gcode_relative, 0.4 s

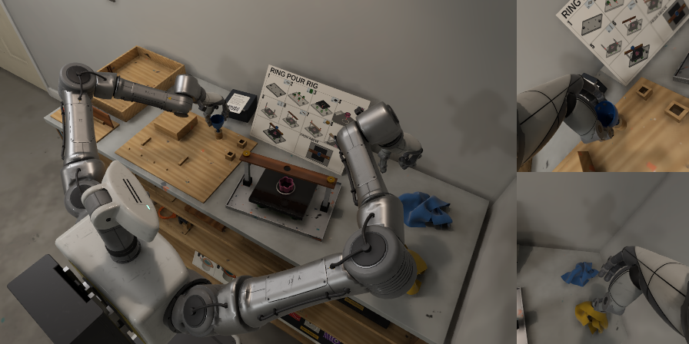R 692 -352 1202, 0 0 -100, 83 -56 0, 46, tips 14 20 134, 25 82 136, 7 82 135, -11 44 71. L 696 348 965, -2 1 -100, -99 16 3, 46, tips 13 -19 134, 26 -81 136, 6 -81 135, -11 -43 66. Base. Camera -76 -501 2002, 49 41 -77, 63 -77 0

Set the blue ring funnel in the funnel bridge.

T2 G91 G1 X-0.6 Y0.3 Z34.6 A0.0 B0.0 C0.0 S31.5
T2 M100 (thumb) -1.6 10.2 4.2
T2 M100 (index) 0.9 -6.7 1.3
T2 M100 (middle) 0.4 -6.5 1.8
T2 M100 (ring) 0.0 -1.6 -4.1
